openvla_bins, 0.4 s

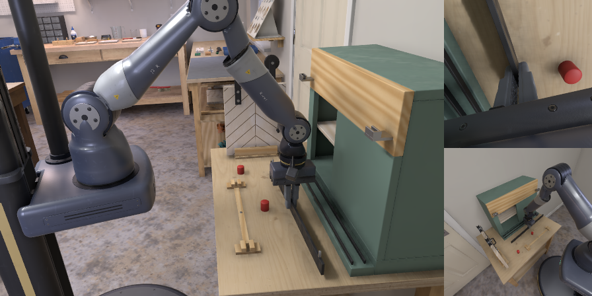R 189 151 934, 5 91 41, -99 8 -6, 6. Base. Camera 561, -5 -91 -41

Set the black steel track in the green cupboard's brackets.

127 66 103 128 128 128 0 128 128 128
